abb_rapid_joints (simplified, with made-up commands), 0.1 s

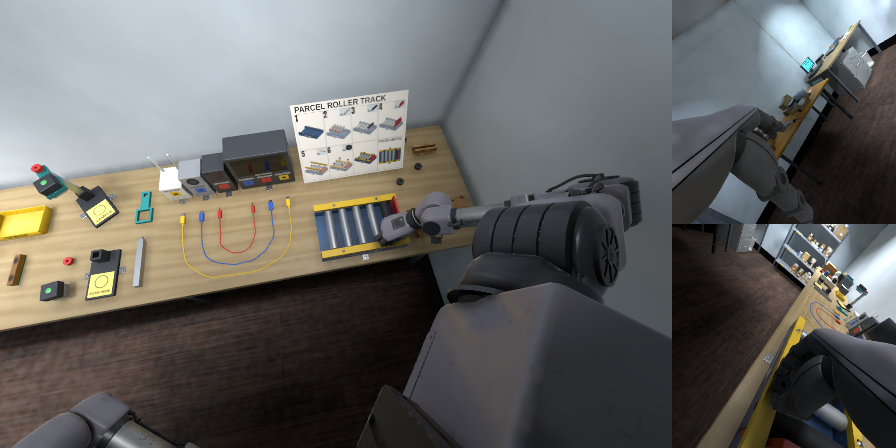R joints -54 48 115 62 -23 -43, 167 -381 78, -1 0 -100, 76 65 -1, 22, tips 15 27 124, 22 64 125, 5 65 125, -11 40 59, -27 38 54. L joints 20 10 80 -54 -109 75, 436 496 297, -26 37 -89, 11 -91 -41, 96, tips 15 12 123, 26 -105 124, 5 -106 125, -16 -106 122, -40 -102 103. Torso joints 636. Base. Head -60 68. Camera 188 -49 924, 19 -32 -93, -87 -50 0
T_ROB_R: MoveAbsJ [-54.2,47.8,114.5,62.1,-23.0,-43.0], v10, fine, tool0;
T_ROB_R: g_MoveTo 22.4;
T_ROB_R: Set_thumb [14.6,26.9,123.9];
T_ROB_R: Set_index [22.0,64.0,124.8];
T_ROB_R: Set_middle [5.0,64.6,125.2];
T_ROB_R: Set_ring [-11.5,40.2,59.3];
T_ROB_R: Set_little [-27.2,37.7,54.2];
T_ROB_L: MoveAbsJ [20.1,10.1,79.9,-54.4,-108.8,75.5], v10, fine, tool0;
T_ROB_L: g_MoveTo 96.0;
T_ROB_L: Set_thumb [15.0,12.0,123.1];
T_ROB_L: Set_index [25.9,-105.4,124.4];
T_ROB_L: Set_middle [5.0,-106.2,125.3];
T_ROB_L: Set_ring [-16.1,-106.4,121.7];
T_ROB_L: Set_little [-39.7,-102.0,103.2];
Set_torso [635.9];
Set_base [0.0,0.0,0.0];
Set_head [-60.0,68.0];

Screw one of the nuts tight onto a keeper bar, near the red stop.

T_ROB_R: MoveAbsJ [-55.8,37.0,114.1,29.9,-18.3,-7.8], v1500, fine, tool0;
T_ROB_R: g_MoveTo 7.6;
T_ROB_R: Set_thumb [15.7,37.1,121.3];
T_ROB_R: Set_index [21.5,58.7,123.2];
T_ROB_R: Set_middle [5.0,57.0,122.6];
T_ROB_R: Set_ring [-11.4,40.7,57.7];
T_ROB_R: Set_little [-27.1,38.7,52.5];
T_ROB_L: MoveAbsJ [20.0,10.0,79.9,-54.5,-108.8,75.5], v10, fine, tool0;
T_ROB_L: Set_thumb [15.0,11.9,123.1];
Set_base [-0.1,0.0,0.0];
